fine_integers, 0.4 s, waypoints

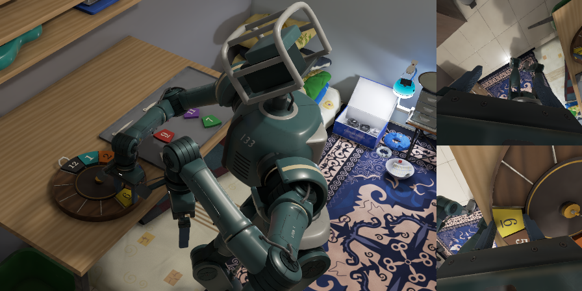R 415 -186 42, 1 0 -100, 68 -73 1, 57. L 328 260 388, 0 0 -100, 0 -100 0, 110. Base. Camera 495 1154 1412, -20 -73 -65, -98 21 6
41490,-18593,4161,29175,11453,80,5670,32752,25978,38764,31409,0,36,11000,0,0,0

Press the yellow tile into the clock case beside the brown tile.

41448,-18649,3601,29186,11462,10,4673,32910,25937,38704,31414,2,4,11000,2,-3,1
